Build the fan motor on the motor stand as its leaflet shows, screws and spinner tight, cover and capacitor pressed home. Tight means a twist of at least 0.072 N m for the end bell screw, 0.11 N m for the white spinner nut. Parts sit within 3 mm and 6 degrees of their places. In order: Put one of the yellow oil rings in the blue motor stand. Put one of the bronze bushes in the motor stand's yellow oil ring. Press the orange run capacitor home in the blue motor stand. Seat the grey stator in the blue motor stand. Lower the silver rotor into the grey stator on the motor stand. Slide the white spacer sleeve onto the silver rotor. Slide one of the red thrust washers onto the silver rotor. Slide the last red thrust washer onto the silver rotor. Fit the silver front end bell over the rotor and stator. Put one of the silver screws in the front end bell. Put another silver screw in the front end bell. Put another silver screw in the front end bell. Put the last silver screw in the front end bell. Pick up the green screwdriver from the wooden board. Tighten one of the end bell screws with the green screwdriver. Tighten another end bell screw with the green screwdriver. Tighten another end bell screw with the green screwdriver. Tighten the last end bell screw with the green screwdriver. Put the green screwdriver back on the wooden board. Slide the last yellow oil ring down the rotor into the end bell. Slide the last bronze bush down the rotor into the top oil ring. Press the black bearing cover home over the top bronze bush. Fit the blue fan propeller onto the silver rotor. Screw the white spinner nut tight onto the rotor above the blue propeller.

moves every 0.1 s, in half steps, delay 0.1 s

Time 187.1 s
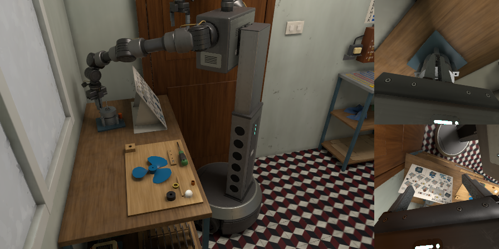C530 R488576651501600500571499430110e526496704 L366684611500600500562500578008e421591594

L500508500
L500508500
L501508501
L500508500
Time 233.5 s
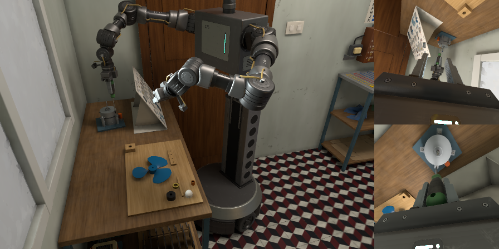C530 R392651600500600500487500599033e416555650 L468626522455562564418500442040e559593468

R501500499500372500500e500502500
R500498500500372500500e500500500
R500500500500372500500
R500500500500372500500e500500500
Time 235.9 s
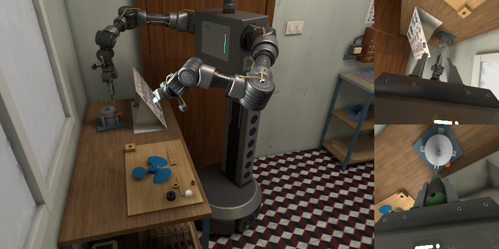C530 R392652600500600500528500596033e415562652 L468626522455562564418500442040e559593468

R501504501500628500500
R501504501500628500500e500498500
R501504501500630500500e500500500
R500504500499630499500e500498497
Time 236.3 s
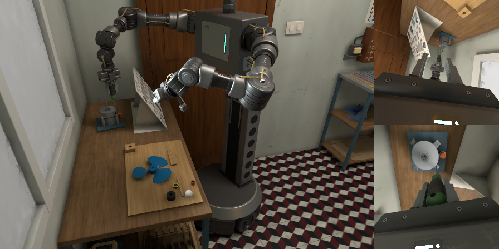C530 R392652600500600500592500539033e415562652 L468626522455562564418500442040e559593468

R500504500500628500500e500504500
R500506500499630499500e500500500
R500504500500628500500
R500504500499628499500e500500500
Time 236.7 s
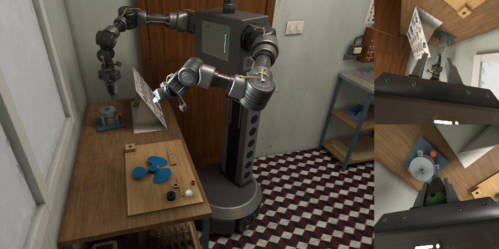C530 R392652600499600500582501442033e415562652 L468626522455562564418500442040e559593468

R500504500499620499500
R500504500499578499500
R500504500500534500500
hold
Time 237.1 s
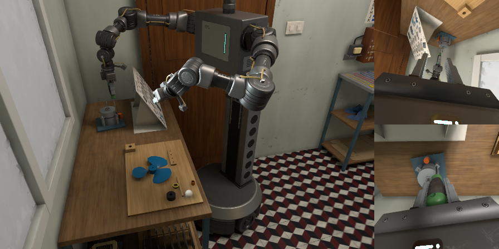C530 R392652600500600500537500407033e415563652 L468626522455562564418500442040e559594468

hold
R500494500500448500500
R499484501499400499500e504466499
R499486501499374499500
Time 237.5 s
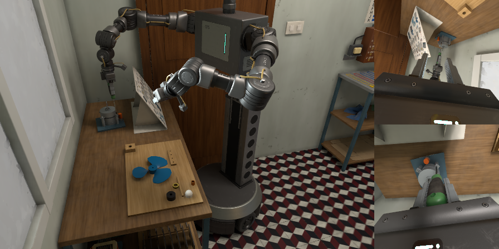C530 R392652600500600500556500417033e415560652 L468626522455562564418500442040e559594468

R501494501500372500500
R503502500501372501500
R500502500500372500500
R499500499500372500500
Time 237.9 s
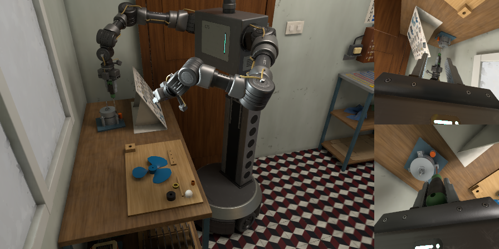C530 R392651600500600500600500491033e416556651 L468626522455562564418500442040e559594468

R499500501500372500500e500498503
R500498500499372501500
R500500503500372500500e498504504
R500498500500372500500e500502500
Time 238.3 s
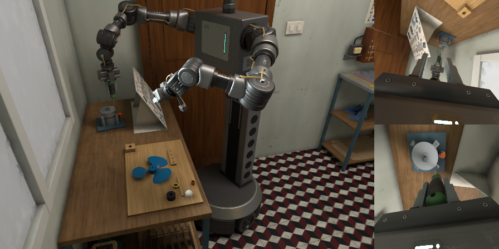C530 R392651600500600500560500580033e416555651 L468626522455562564418500442040e559593468

R500500500500372500500e500502500
R500500497500372500500e501496499
R501498499500372500500e500498500
R500498500500372500500e500500500
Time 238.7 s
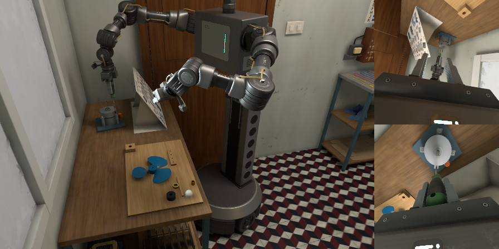C530 R392651600500600500487500599033e416555650 L468626522455562564418500442040e559593468

R500498500500372500500
R500500500500372500500e500502500
R501498499500372500500
R501500501500372500500e498504504
